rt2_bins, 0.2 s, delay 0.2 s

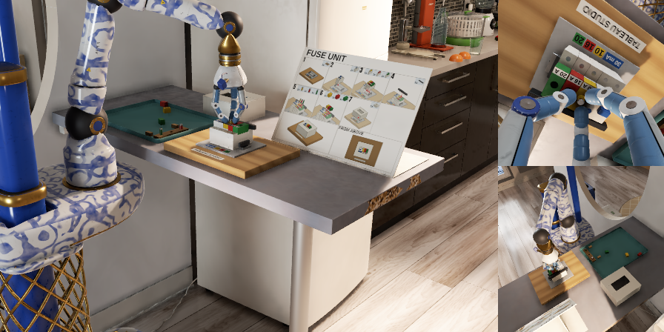R 366 -246 109, 1 -2 -100, -1 100 -2, 14, tips 0 -15 147, 13 7 147, -13 8 147. Base. Camera -803 -1394 614, 68 63 -37, 68 -73 1

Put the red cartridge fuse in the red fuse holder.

0 129 130 139 128 128 128 222 128 128 128 128 128 128 128 128 128 128 128 128
